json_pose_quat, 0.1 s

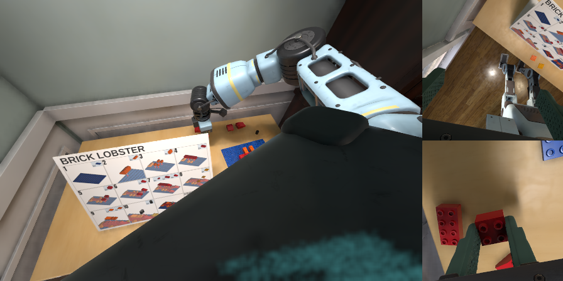R 529 -273 65, 5 -8 -100, -95 32 -7, 30. L 371 332 633, 0 0 -100, 0 -100 0, 110. Base. Head -35 54. Camera 149 -42 612, 48 -34 -81, -58 -82 0
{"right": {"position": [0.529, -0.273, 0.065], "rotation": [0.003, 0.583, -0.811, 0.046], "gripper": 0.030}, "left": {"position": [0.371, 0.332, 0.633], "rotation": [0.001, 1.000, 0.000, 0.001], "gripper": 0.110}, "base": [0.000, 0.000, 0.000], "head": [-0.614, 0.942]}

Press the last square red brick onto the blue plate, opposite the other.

{"right": {"position": [0.503, -0.287, 0.066], "rotation": [0.016, 0.448, -0.892, 0.056], "gripper": 0.000}}
